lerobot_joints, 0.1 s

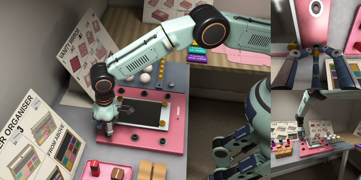R joints -20 59 54 -4 59 -38, 611 226 59, 1 -1 -100, 51 86 0, 10, tips 0 -12 146, 13 7 146, -10 6 146. Torso joints 277. Base. Camera 407 822 841, 12 -72 -68, -99 -17 1
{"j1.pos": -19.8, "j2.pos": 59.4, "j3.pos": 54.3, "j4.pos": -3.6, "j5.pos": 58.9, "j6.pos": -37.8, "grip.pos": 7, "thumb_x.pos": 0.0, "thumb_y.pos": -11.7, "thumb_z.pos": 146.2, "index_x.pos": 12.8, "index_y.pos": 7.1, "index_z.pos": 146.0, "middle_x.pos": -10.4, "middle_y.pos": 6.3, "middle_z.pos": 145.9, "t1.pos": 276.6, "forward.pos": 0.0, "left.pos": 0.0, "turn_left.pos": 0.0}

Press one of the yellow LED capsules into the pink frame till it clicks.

{"j1.pos": -19.8, "j2.pos": 59.5, "j3.pos": 54.3, "j4.pos": -3.7, "j5.pos": 58.6, "j6.pos": -37.8, "grip.pos": 0, "thumb_x.pos": 1.0, "thumb_y.pos": 4.1, "thumb_z.pos": 137.3, "index_x.pos": -7.2, "index_y.pos": -4.7, "index_z.pos": 133.2, "middle_x.pos": 8.4, "middle_y.pos": -4.7, "middle_z.pos": 133.3, "t1.pos": 276.6, "forward.pos": 0.1, "left.pos": 0.0, "turn_left.pos": 0.0}
